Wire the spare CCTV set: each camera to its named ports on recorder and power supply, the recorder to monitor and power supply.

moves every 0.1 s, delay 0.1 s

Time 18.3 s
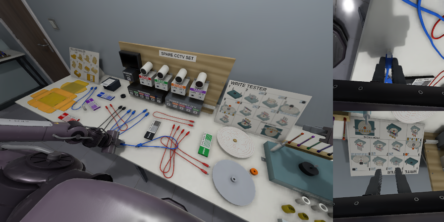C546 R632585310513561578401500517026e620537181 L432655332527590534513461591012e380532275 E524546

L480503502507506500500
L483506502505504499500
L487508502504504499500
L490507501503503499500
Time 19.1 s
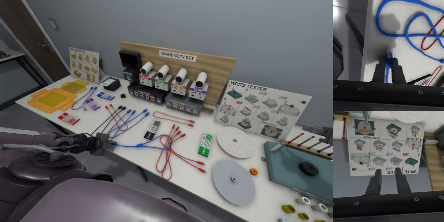C546 R632585310513561578401500517026e620537181 L422659334532585542521450584012e380533275 E524546

hold
hold
hold
L499500499500500500513
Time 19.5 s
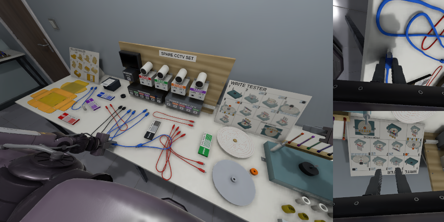C546 R632585310513561578401500517026e620537181 L422659334532585542521450584012e380533275 E524546

hold
hold
L500499499
hold
hold
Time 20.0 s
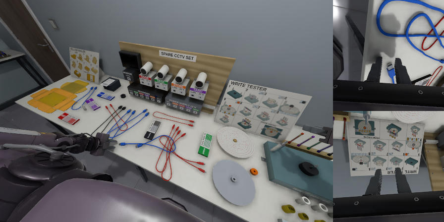C546 R632585310513561578401500517026e620537181 L422659333532585542521450584025e380533275 E524546

hold
hold
hold
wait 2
L498495496499500500500
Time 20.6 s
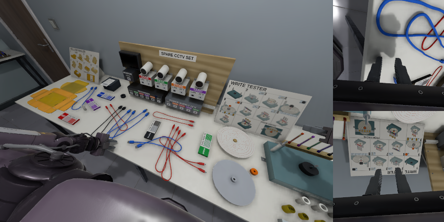C546 R632585310513561578401500517026e620537181 L422659334532585542521450584025e380533275 E524546

L496488492497500500493
L503484490494500501500
L517484490492499502500
L533489493491499502500
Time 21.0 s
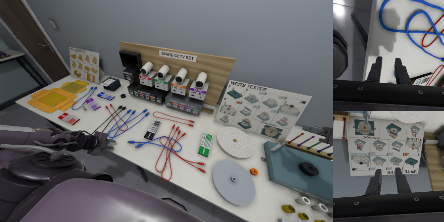C546 R632585310513561578401500517026e620537181 L424653330530589535522458588018e381527272 E524546

L546496496490499502500
L552500498489499502500
L552500499489498502500
L552500498490498502500
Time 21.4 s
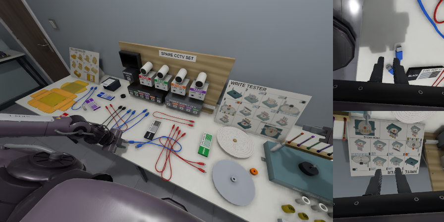C546 R632585310513561578401500517026e620537181 L446652329527594521521473594018e380538281 E524546

L552499497490499502500
L551499497490499503500
L551499498490499503500
L549500498490499502500e534548541
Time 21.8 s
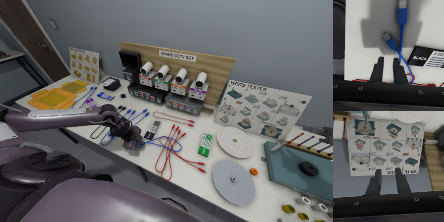C546 R632585310513561578401500517026e620537181 L466652328524597509520486597018e384556293 E524546

L546500497491499502500e539538538
L536499497493499502500
L524499497495500501500
L512499498
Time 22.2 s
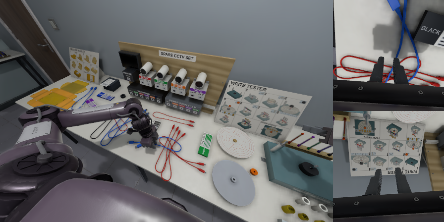C546 R632586310513561578401500517026e619537180 L485652327521598496518500598018e401575310 E524546

hold
hold
hold
L502500499500497500500
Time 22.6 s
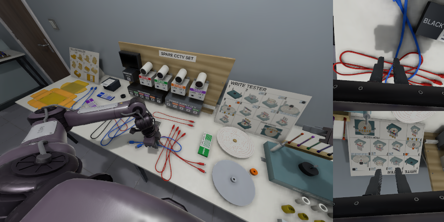C546 R632586310513561578401500517026e619536180 L486652327521598496519500598018e402575310 E524546

L506500499500494500500
L511500498500490500500e509502507
L515499497500486500500e512501510
L517499497500485500500e515504510
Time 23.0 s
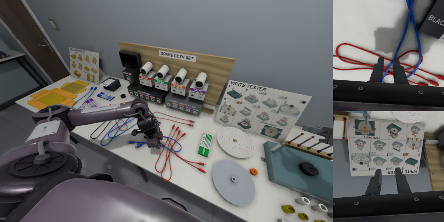C546 R632586310513561578401500517026e619537180 L491652327521598499503500600018e405576313 E524546

L518500497500484500500e517504511
L519500498500483500500e518502512
L519499497500483500500e519500513
L518499497500483500500e520498513
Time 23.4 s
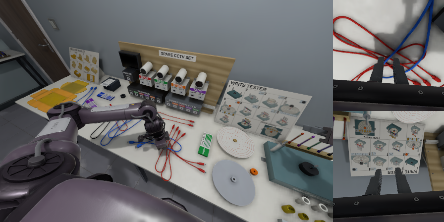C546 R632586310513561578401500517026e619536180 L500652325520598504478500598018e413577318 E524546

L518499497500483500500e522498513
L518500497500483500500e523497513
L518500497500483500500e525496513
L518499497500483500500e526495512
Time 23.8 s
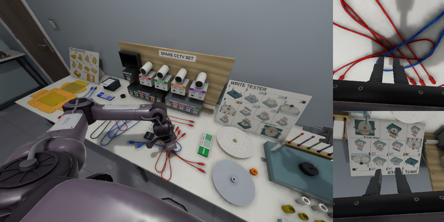C546 R632586310513561578401500517026e619536180 L508652324518598509453500588018e423575323 E524546

L517499497500483500500e527494511
L516499497500484500500e526494510
L514500497500486500500e524493509
L510499498500490500500e519494506
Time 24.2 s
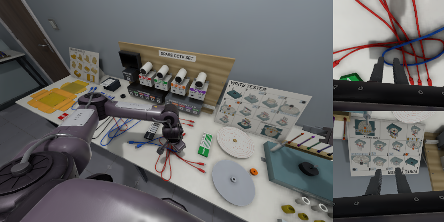C546 R632586310513561578401500517026e619536180 L516652323515598514433500574018e434572328 E524546

L506499499500493499500e511493504
L502499499e505495502
L500500499500499500500e503500501
L499499499
